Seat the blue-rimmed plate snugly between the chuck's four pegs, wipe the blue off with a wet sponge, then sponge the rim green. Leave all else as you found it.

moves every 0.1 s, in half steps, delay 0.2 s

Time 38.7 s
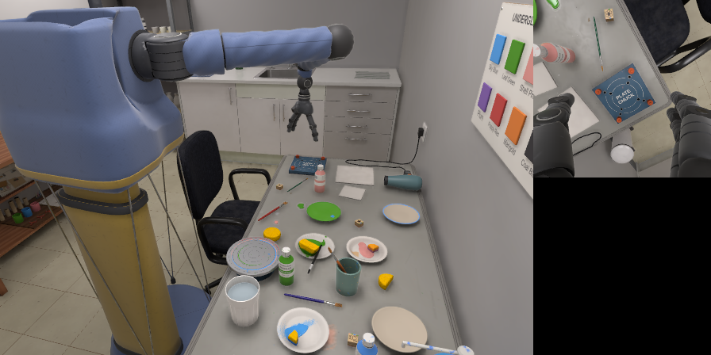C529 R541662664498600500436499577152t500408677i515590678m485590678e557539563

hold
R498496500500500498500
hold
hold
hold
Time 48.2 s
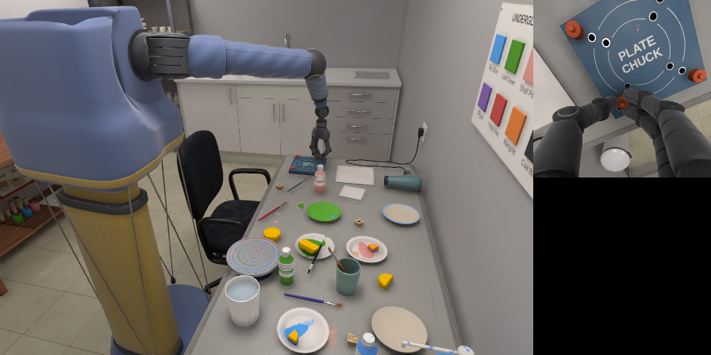C529 R569707688500600500429500570008t500482676i515511677m485513677e540564597

hold
hold
R494516497
R493524495
R493530495i500482492
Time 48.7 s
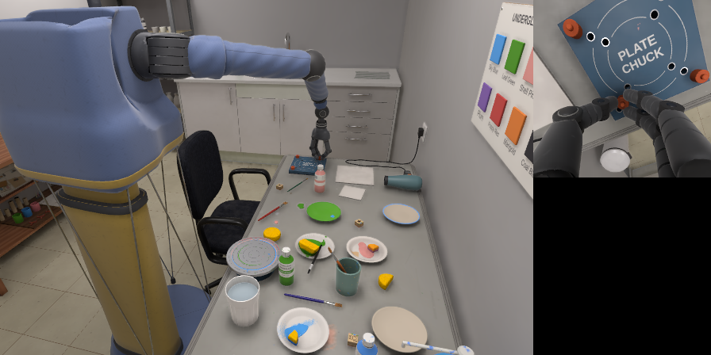C529 R569708688500600500429500570007t500482676i515511677m485513677e540565598

R491528495
R491524495
hold
hold
R493518495t500512495i500491496m500490496
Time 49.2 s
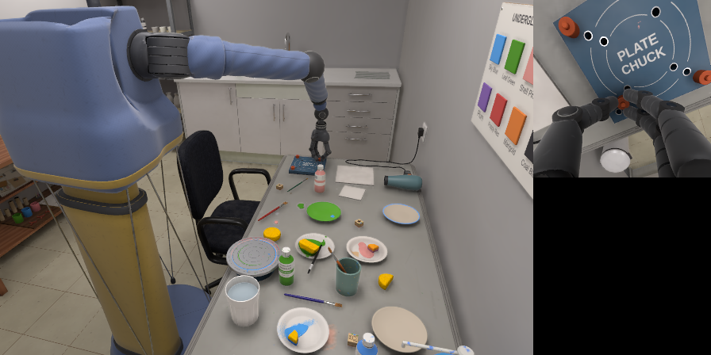C529 R568710688501600500429501570007t500482675i515511677m485513677e539566598

R496512496t500501500i500499500m500499500
R498504496t500499500i500501500m500501500
R498496498t500498500i500503500m500503500
R498484498498500500500t500497500i500504500m500504500e493492511
R496470498496500496500t500495501i500509501m500507501
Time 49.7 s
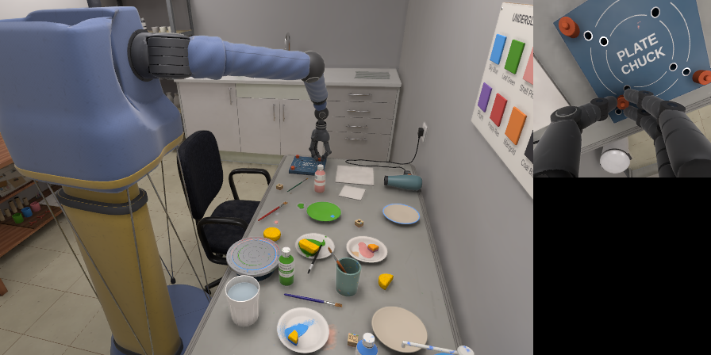C529 R568710688500600500429501570010t500480675i515512677m485514677e539566598

R487464509489500489500t500495501i500510501m500508501
R477470516482500482500t500498501i500507501m500505501
R470484525482500482500
R474494524484500483500
R483502516
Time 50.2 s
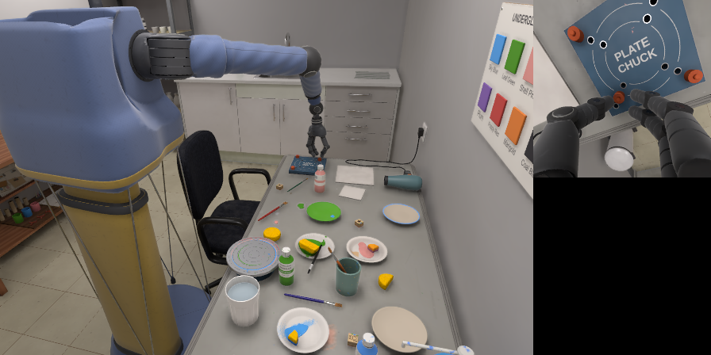C529 R566704690509599491429513569025t500475676i515523678m485522678e536562605

R492506505496500496500
R499508494
R498510496
R496516496
R494520497
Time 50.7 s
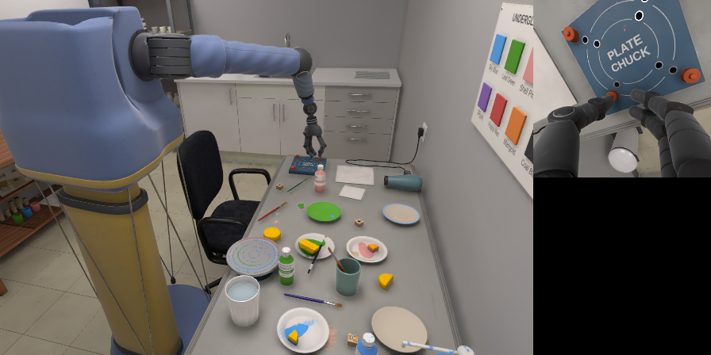C529 R564706693515598485430521569025t500476676i515523678m485523678e528564614

R493524495
R493532493
R493534493t500501502
hold
hold
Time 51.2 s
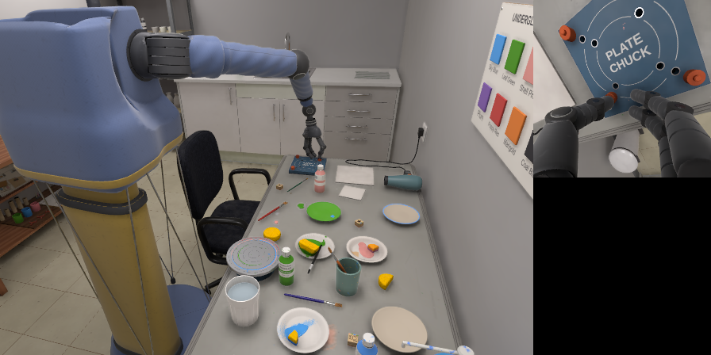C529 R563708693517597484431523568025t500475675i515523678m485523678e526567616

R496512496t500501503
R498494498505500506500
R500476498511500511500
R494462497515500515500
R466462503516500517500e536474459
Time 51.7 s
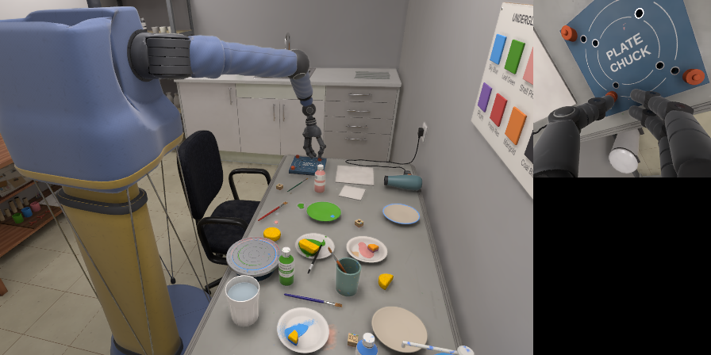C529 R563707693516598485430522568025t500475677i515523678m485523678e526567616

R433476514513500515500t500500499e518486478
R412490526511500511500
R410500528509500509500
R418508524507500507500
R433508518507500507500
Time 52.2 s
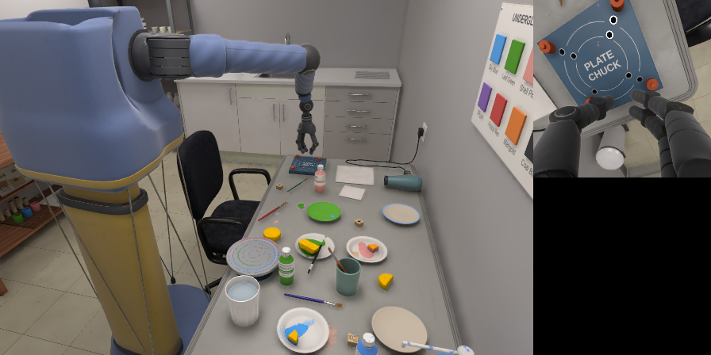C529 R549702697504600496428506570024t500476677i515523678m485523678e535560606

R461504508
hold
hold
hold
hold
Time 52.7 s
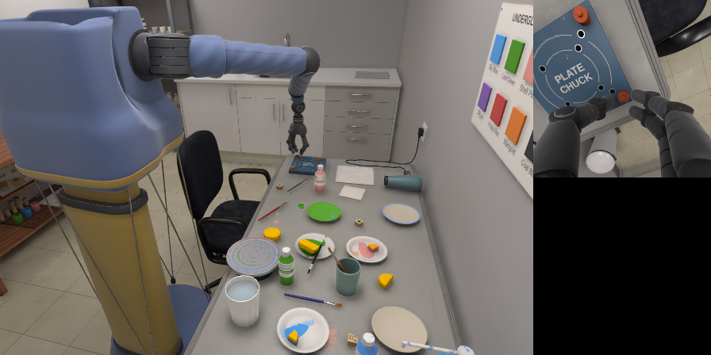C529 R538704700500600500428500570024t500476677i515523678m485523678e535562605

R496508500
R496518498
R496520498
R498516498
R496510498
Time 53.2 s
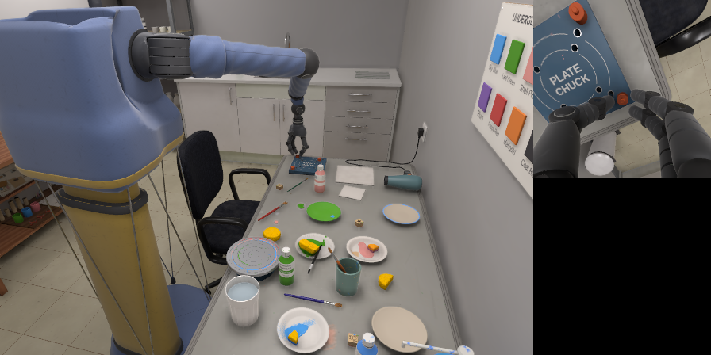C529 R537707700500600499428500570024t500476677i515523678m485523678e534564606

R496504498
hold
hold
hold
Rt500506500i500495500m500495500
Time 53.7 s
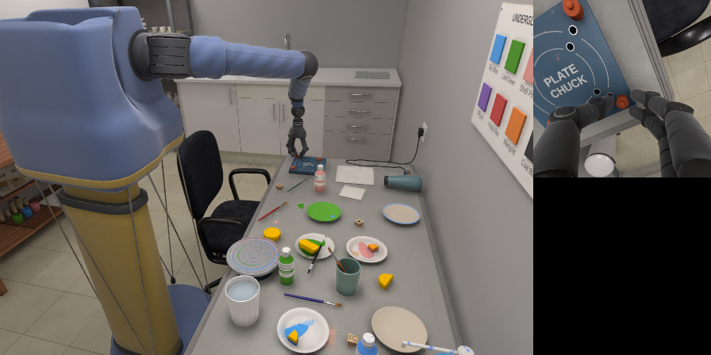C529 R537709700500600500428500570024t500476677i515523678m485523678e533566607

hold
Rt500506500i500495500m500495500
Rt500500499i500495500m500495500
Ri500495500m500495500
Ri500495500m500495500
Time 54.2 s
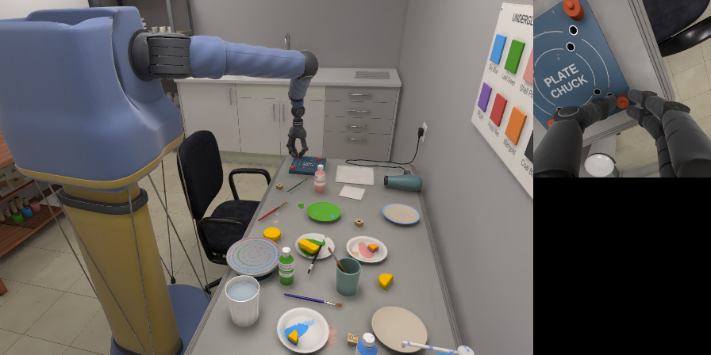C529 R537709700500600500428500570015t500480677i515518678m485518678e534566607

Ri500495500m500498500
Ri500495500m500500499
Ri500499500m500498500
Rt500510497i500493497m500491497
Rt500518492i500487493m500485494
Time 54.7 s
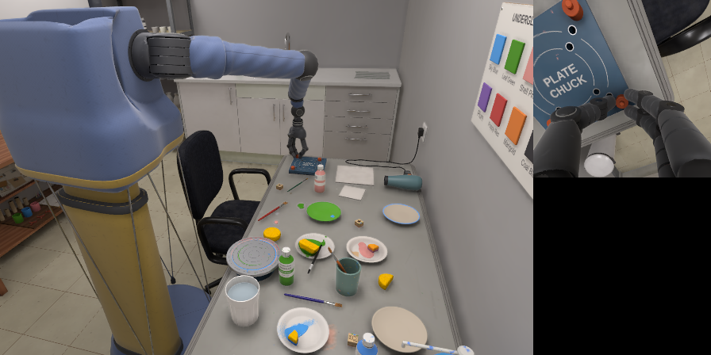C529 R537709701500600500428500570013t500478677i515512679m485515678e533566607

Rt500519492i500486493m500485493
Rt500519492i500486493m500484493
Ri500486494
Rt500519492
Ri500485494
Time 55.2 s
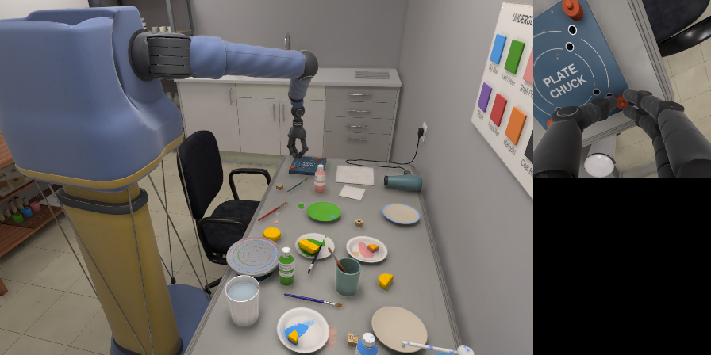C529 R537709701500600500428500570008t500481676i515511677m485512678e533566607

Rt500520491m500483493
R498492498i500484493
R498486498t500521491m500482493e495494509
R498478498t500522490i500483492m500481492
R498472500t500525488i500481491m500479490
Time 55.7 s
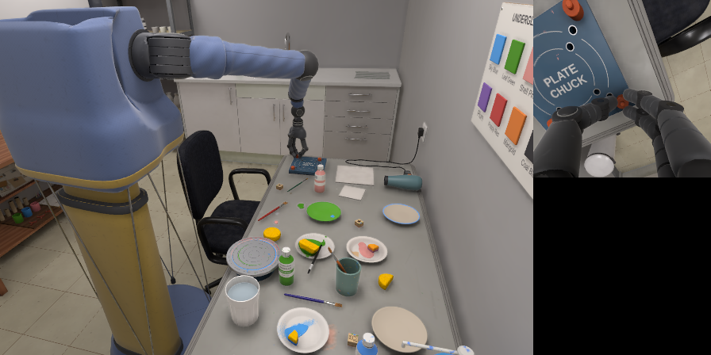C529 R537709700500600500428500570008t500481676i515511678m485512678e534566607

R498472498
R500472498i500481491
R503480490
R508492479
R510500475
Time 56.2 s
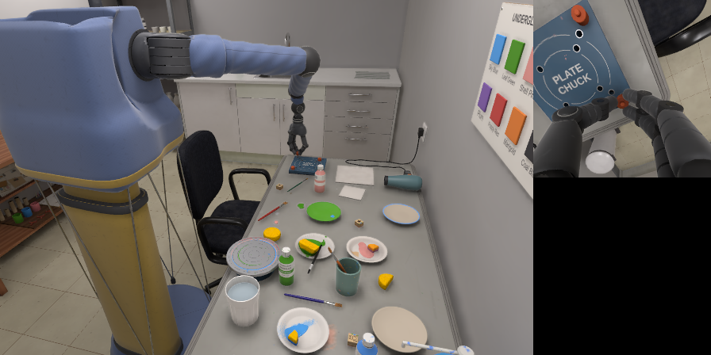C529 R537704700500600500428500570007t500481676i515510678m485512678e535562606

R510504477
R507504483
hold
hold
hold
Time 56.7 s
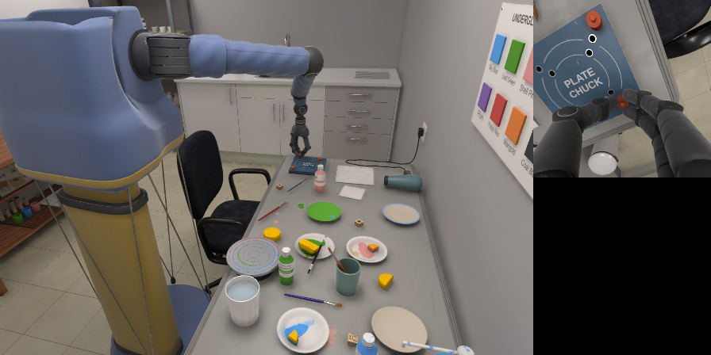C529 R540705695500600500428500570007t500481676i515510678m485512678e538562601

hold
hold
hold
hold
hold
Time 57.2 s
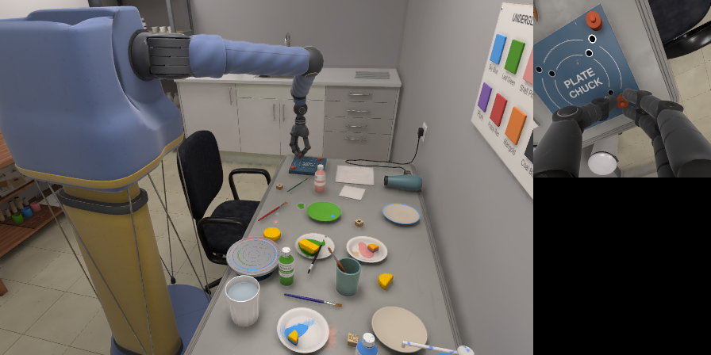C529 R540705695500600500428500570007t500481676i515510678m485512678e538562601

R496502498
R496510498
R498512498
R498510498
R498516498
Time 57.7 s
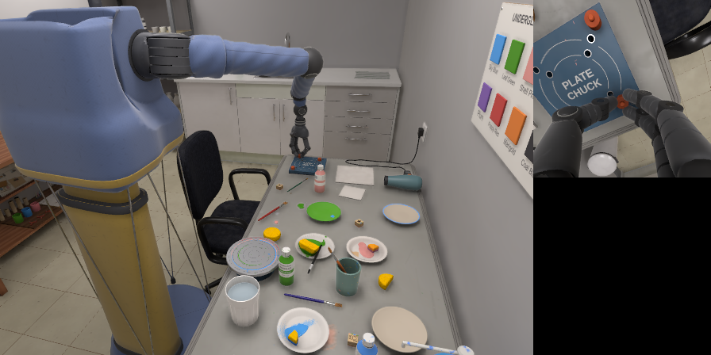C529 R540706695500600500428500570007t500481676i515510677m485512678e537563602

R498520498
R498514498
hold
hold
R496516496
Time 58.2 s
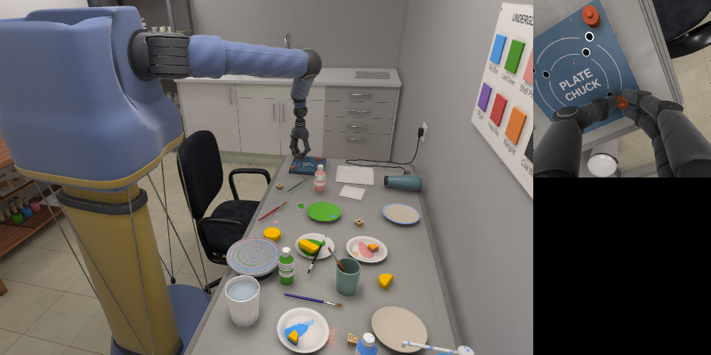C529 R540708695500600500428500570007t500481676i515510677m485512678e537564602

R495522494
R493526493
R493528493
hold
hold
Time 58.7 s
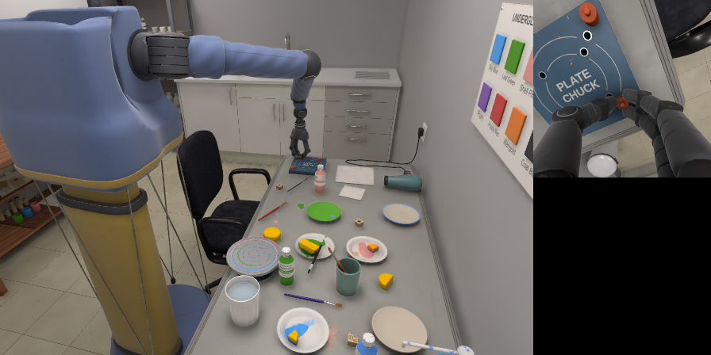C529 R540710695500600500428500570007t500481675i515510677m485511677e536566603

R495518492t500519492i500486494m500485494
R497510494t500507498i500495498m500495498
R498504496t500499500i500501500m500501500
R498496496t500498500i500502500m500502500
R498484498498500498500t500497500i500503500m500503500
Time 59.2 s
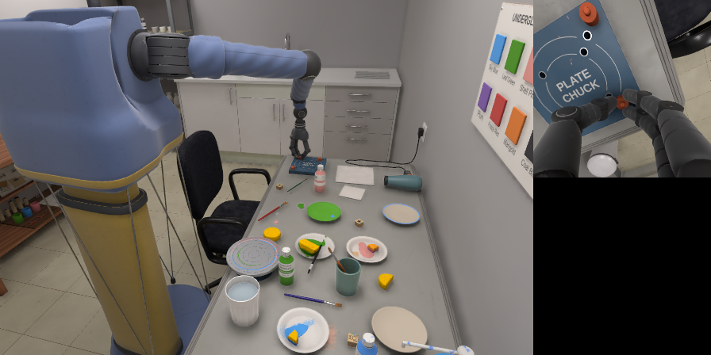C529 R540710696500600500428500570008t500480675i515510677m485512677e536566603

R496470498495500494500t500497500i500504500m500504500e491484517
R487466509489500489500t500495500i500510500m500509500e470482547
R480470518482500484500t500498501m500508501
R474484524482500482500t500500501i500507501
R476494524484500483500
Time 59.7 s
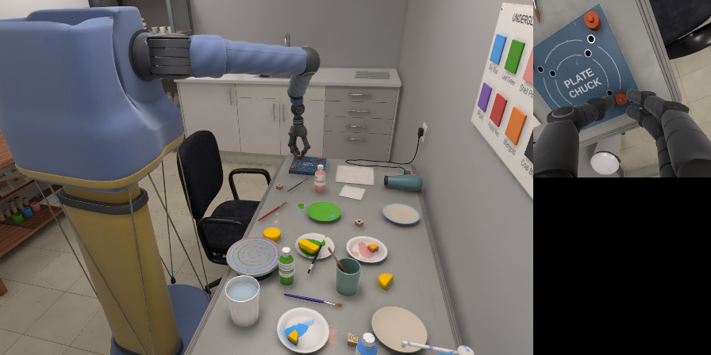C529 R539705697505600494428508569021t500475676i515518677m485520677e535562606

R483502516
R492504505496500496500
R500506498
R498510496
R496516496
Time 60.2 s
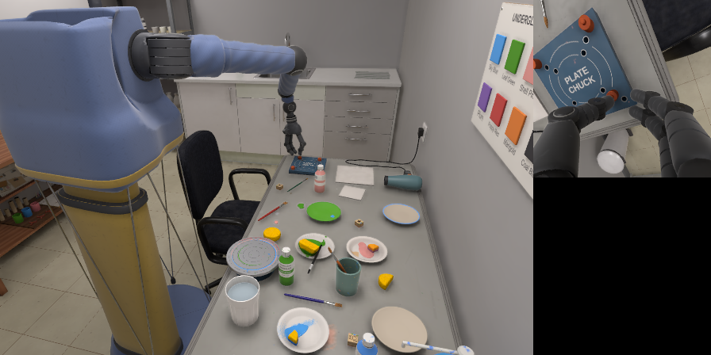C529 R535705700514598485430521568025t500476676i515523678m485523678e524563620

R494520497
R494524497
R493532495
R493532493
R495532492502500502500t500501502
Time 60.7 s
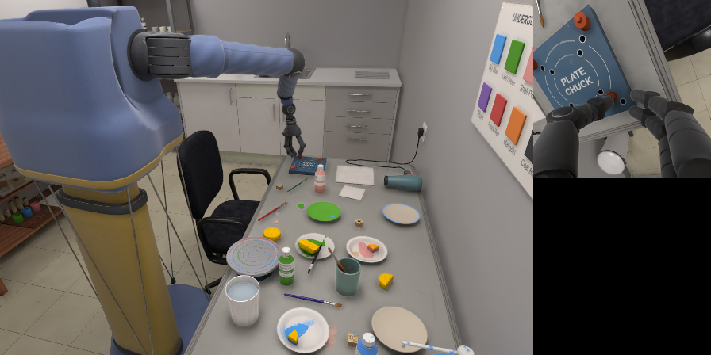C529 R535708700516598485430522568025t500475675i515523678m485523678e522566621

hold
Rt500501503
R495526494
R498512496
R500494498505500506500t500502503
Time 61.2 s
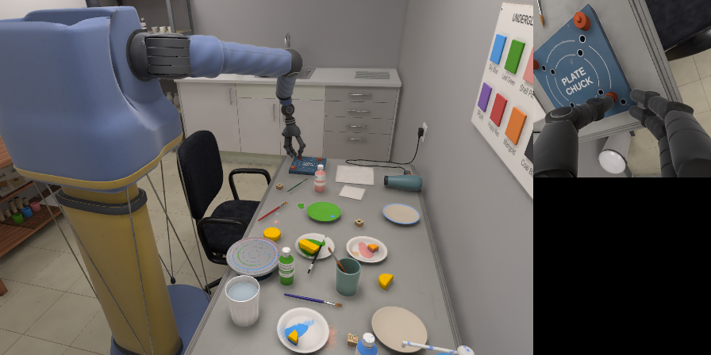C529 R535708700517597484431524568025t500475675i515523678m485523678e520567623

R502478496509500511500
R499464490515500515500t500502501e555472443
R493462463515500515500e568472426
R484472433513500513500t500500499e572476407
R480488413511500511500t500499498
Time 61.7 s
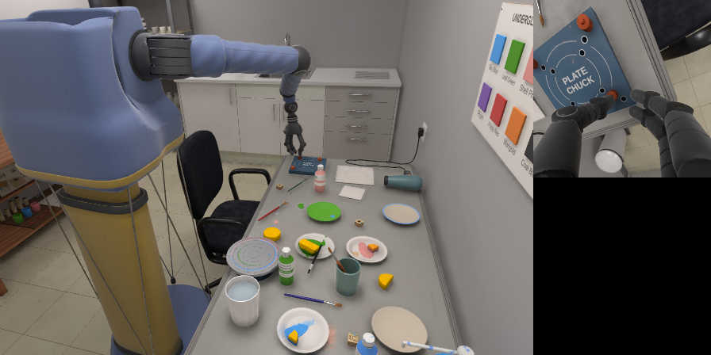C529 R535704699511599490429515569024t500476678i515523678m485523678e527563616

R477496406507500509500
R477502404505500508500
R478504408505500508500e543500416
R480506413505500506500
R482506431505500506500
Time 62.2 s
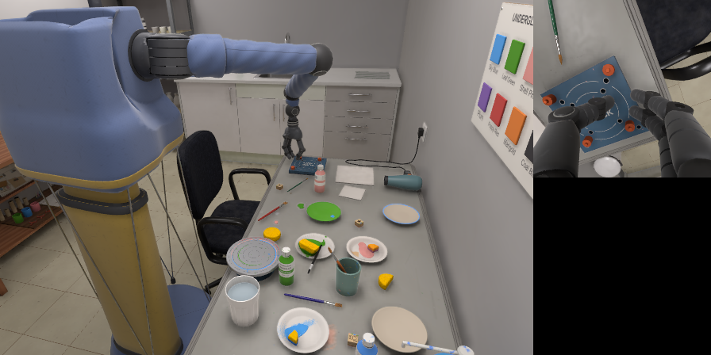C529 R530702676503600498428504570025t500476676i515523678m485523678e545558590

R488504459
hold
hold
hold
R498496498
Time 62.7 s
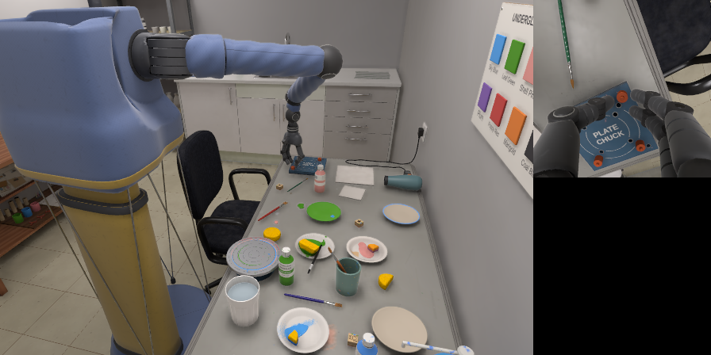C529 R528704664500600500428500570025t500476676i515523678m485523678e551558576

hold
hold
hold
hold
hold
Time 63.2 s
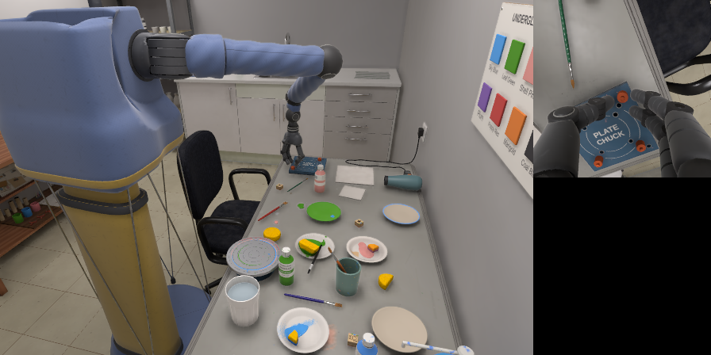C529 R528704664500600500428500570025t500476676i515523678m485523678e551558576

hold
R498498500
hold
hold
hold
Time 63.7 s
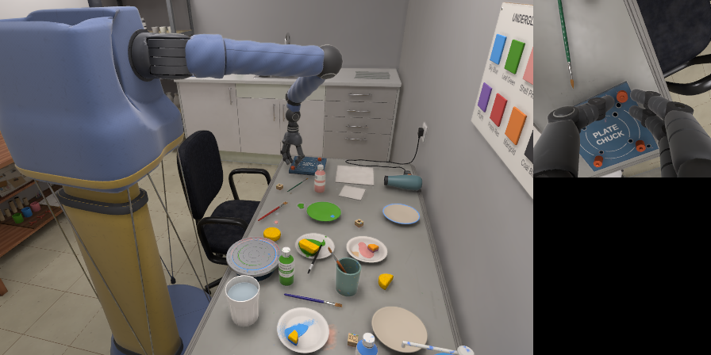C529 R528704665500600500428500570025t500476676i515523678m485523678e551558576

R498508498
R498518498
R500520498
R500516498
R498510498
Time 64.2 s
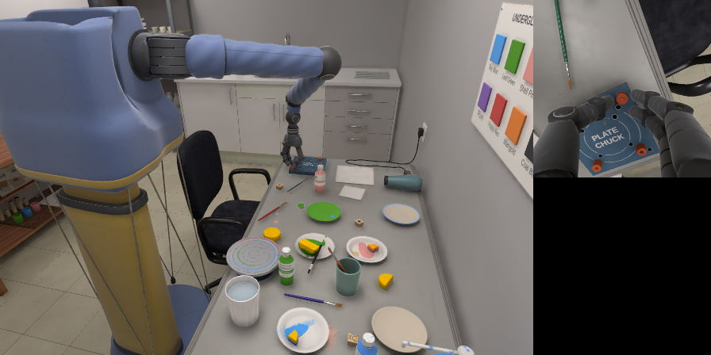C529 R528707665500600500428500570025t500476676i515523678m485523678e551559577

R496504498
hold
hold
hold
Rt500505500i500495500m500495500
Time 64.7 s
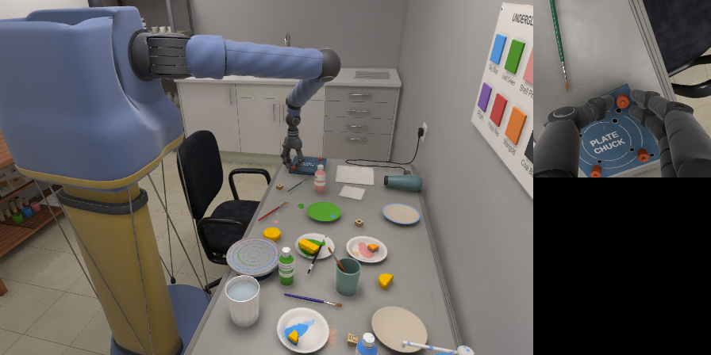C529 R528709664500600500428500570025t500476676i515523678m485523678e550561577

R496496498
Rt500505500i500495500m500495500
Rt500505500i500495500m500495500
R498498498t500499500i500495500m500495500
Rt500499500i500495500m500495500
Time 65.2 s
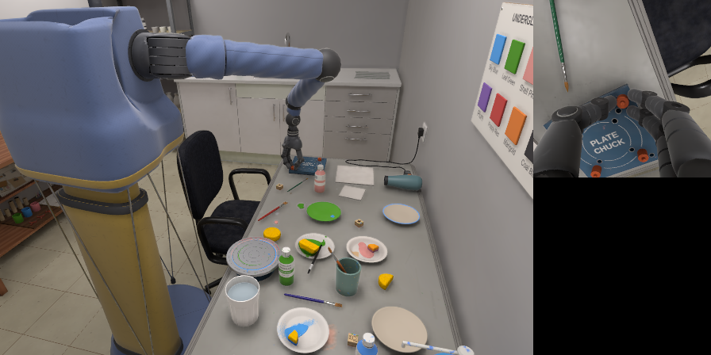C529 R528709664500600500428500570015t500480677i515518678m485518678e550561577

Ri500495500m500499500
Ri500494500
Rt500506498i500496498m500495498
Rt500516494i500490495m500487495
Rt500525488i500483491m500480491
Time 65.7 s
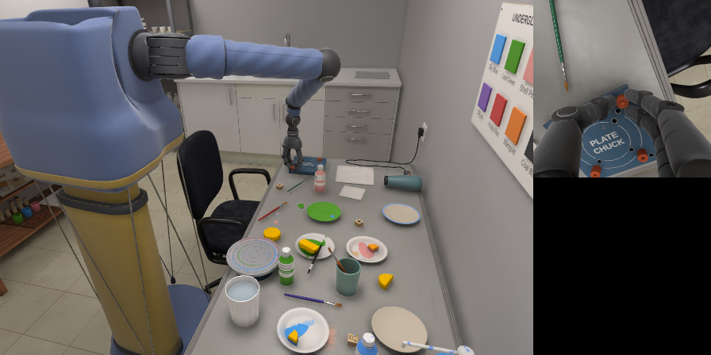C529 R528709664500600500428500570012t500479677i515512679m485515679e550561577

R498496498t500520491i500485493m500484493
Rt500517493i500487495m500485494
Rt500517493i500487494
hold
hold
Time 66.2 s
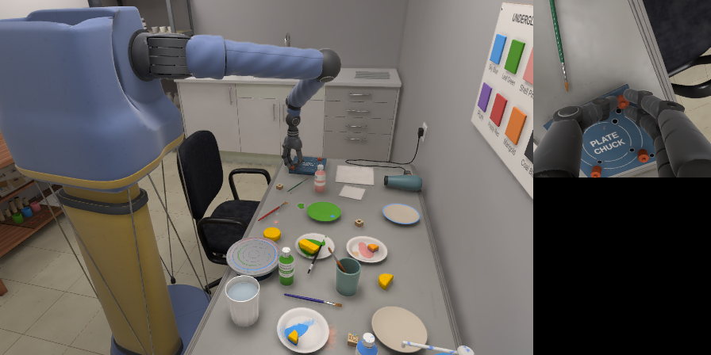C529 R528709664500600500428500570008t500482676i515511678m485514678e550561577

hold
hold
hold
R498494498
hold
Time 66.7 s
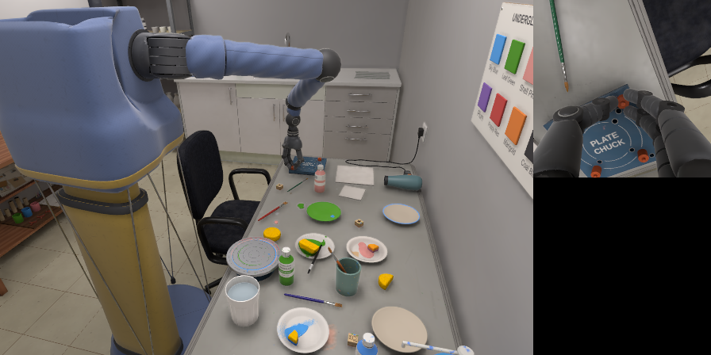C529 R528709664500600500428500570008t500482676i515511678m485514678e550561577

hold
R498488498
R498480498
R498476498t500518492i500486494m500483493
R498474500t500521490i500484493m500481492e500490504
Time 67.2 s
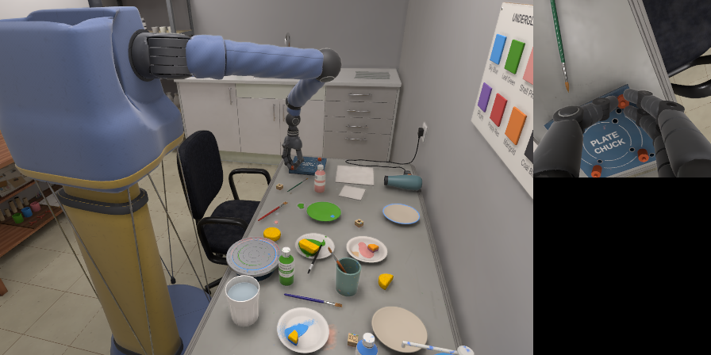C529 R528709664500600500428500570007t500482676i515511678m485514678e551561577

R498474500t500523489i500482492m500479491e500486504
R502476502t500525488i500482491m500479490
R512486505m500479490
R521496512
R521502512
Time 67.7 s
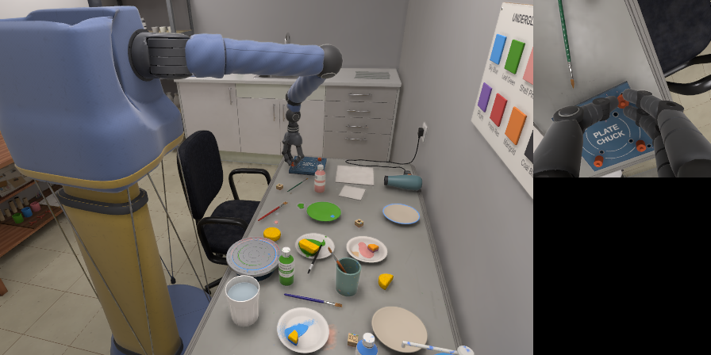C529 R529703664500600500428500570006t500483676i515510677m485513678e551557576

R515504509
R508502503
R500498500
hold
hold
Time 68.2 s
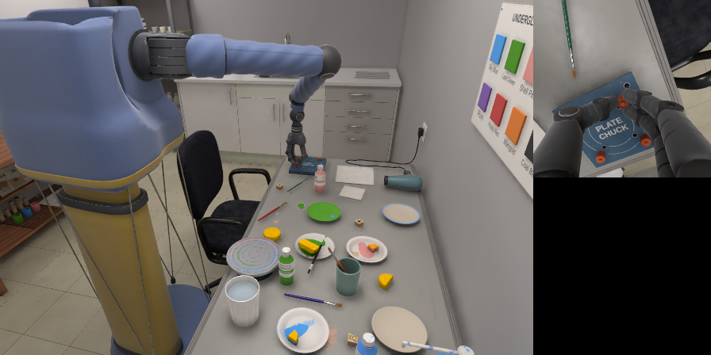C529 R533705667500600500428500570006t500483676i515510677m485513678e551558578

hold
R498504500
R498510500
R498512498
R498512498
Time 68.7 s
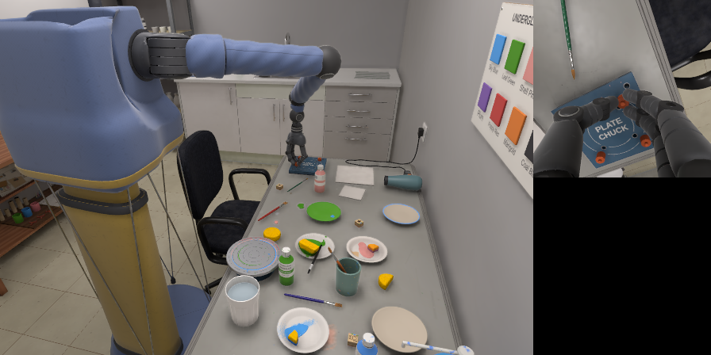C529 R533706667500600500428500570006t500483676i515510677m485513678e551558578

R498514498
R498516498
R498514498
Ri500484493
hold
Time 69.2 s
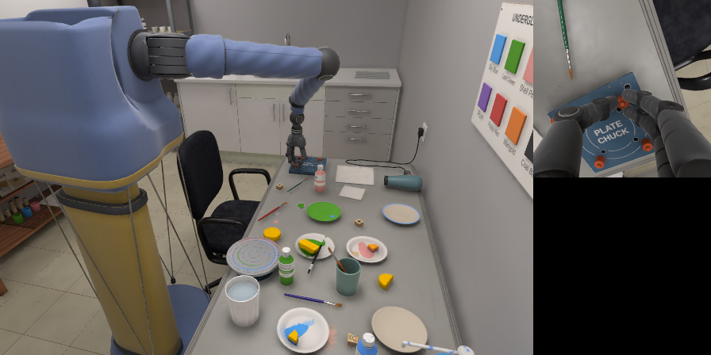C529 R533708667500600500428500570006t500482676i515509676m485512677e550560579

hold
R496516498i500483492m500480491
R494522497
R493526495
R493526495
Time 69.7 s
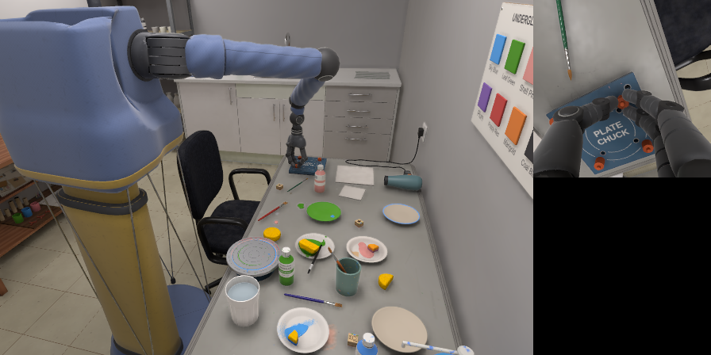C529 R533709667500600500428500570006t500482676i515509676m485512677e550561579

R493526495
hold
hold
R495518494t500513495i500491497m500489496
R498510496t500500501i500499500m500499500
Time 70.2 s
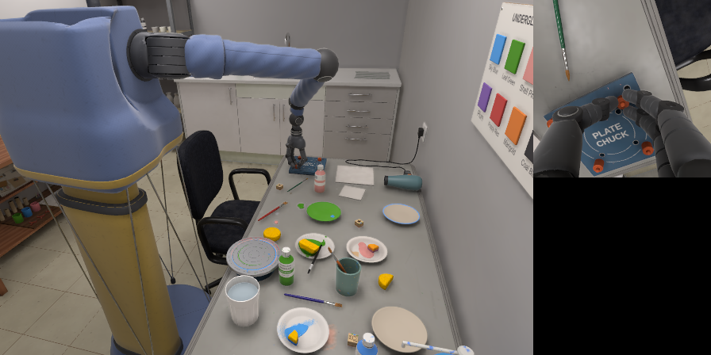C529 R533710667501600500428500570006t500482675i515509676m485513677e549562580

R498504496t500499500i500501500m500501500
R500496498t500498500i500503500m500503500
R498484498500500498500t500497500i500504500m500504500e500490504
R496470500495500494500t500494500i500510500m500508500
R487464509489500489500i500511501m500508500
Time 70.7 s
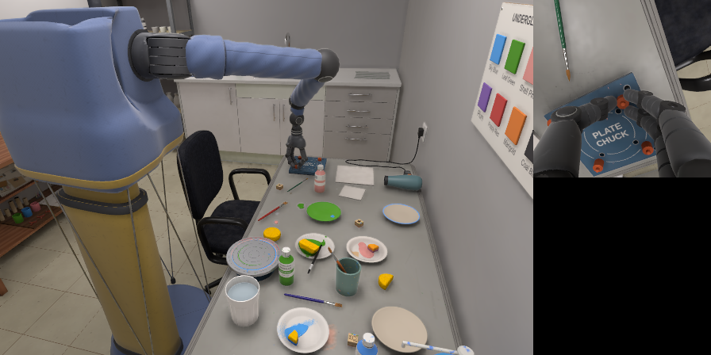C529 R533709667500600499428501570011t500480676i515512677m485515678e550562579

R477472516482500484500t500499500i500508501m500505500
R472486525482500482500t500501501
R474494524484500483500t500501501
R483502514489500489500
R492506503
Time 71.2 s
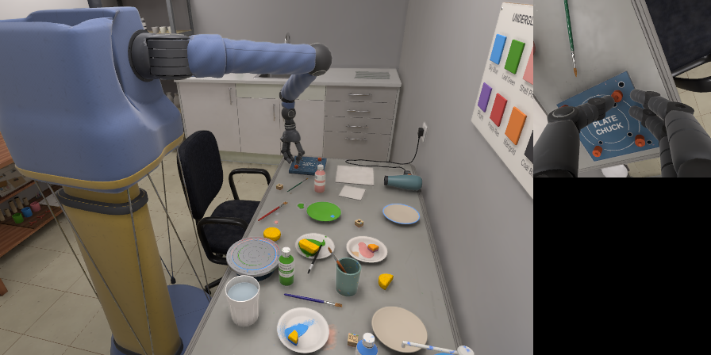C529 R529704671512599489429517569024t500476676i515522677m485523678e544558592

R498510496
R500510496
R498516498
R494520499
R494524497
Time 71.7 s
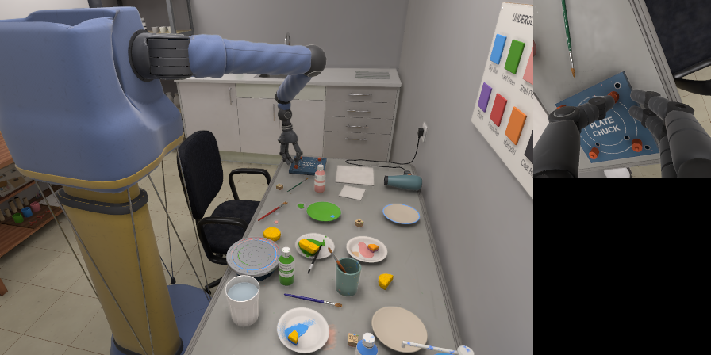C529 R528707672515598485430521568024t500476677i515523678m485523678e540560599

R493532493e492522505
R495532492e494520503
Re498518498
hold
hold
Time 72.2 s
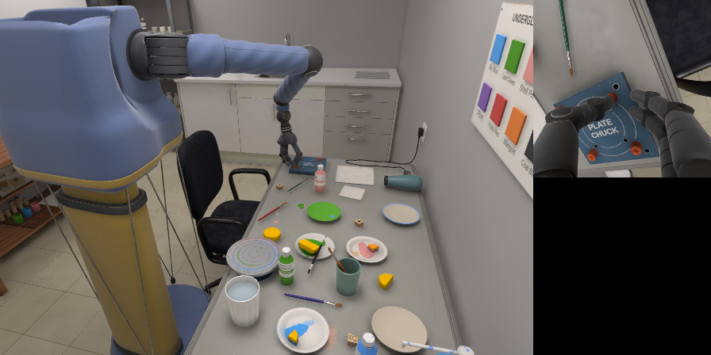C529 R528708672517597484430523568025t500475675i515523678m485523678e538562601

R498508496t500502503
R500490498505502508500
R500472498511502513500
R505458493516500517500
R534462477515500515500
